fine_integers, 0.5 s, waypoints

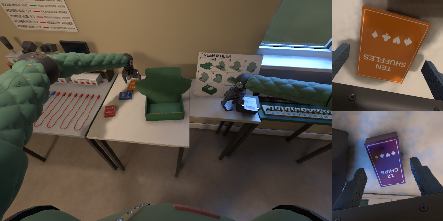R 793 -429 39, 13 4 -99, -24 97 0, 66. L 1015 253 41, 13 -2 -99, 14 99 0, 110. Base. Head 0 50. Camera 142 -3 752, 64 0 -77, 0 -100 0
79343,-42933,3902,-3608,29841,287,6620,101460,25316,4055,2082,29997,-216,10984,0,0,0,-19,8718

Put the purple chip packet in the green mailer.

79579,-42871,1630,-3588,29793,280,6220,101928,25264,1454,2073,29964,-207,6984,-4,-2,1,-26,8709
